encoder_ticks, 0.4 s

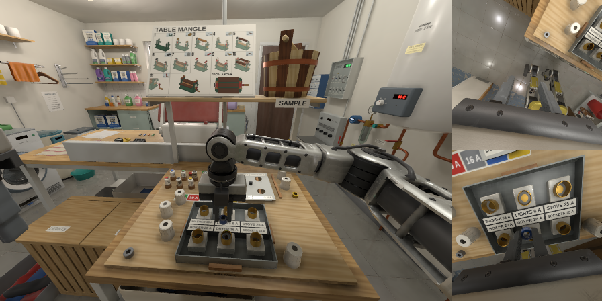R joints 89 26 -82 98 90 -98 86, 431 -67 98, 0 -1 -100, -24 -97 1, 22. L joints 152 59 -117 120 -51 100 -123, 305 242 266, 0 1 -100, 0 -100 -1, 50. Torso joints 405. Base. Head -11 23. Camera 131 -17 424, 90 -17 -40, -19 -98 0
3064,2338,1114,3167,3075,933,3032,22,3774,2719,716,3412,1466,3186,646,50,405,0,0,2048,1926,2315

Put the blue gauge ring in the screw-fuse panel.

3059,2206,1110,3096,3060,939,3091,0,3774,2718,716,3411,1466,3186,646,50,405,0,0,2048,1926,2315
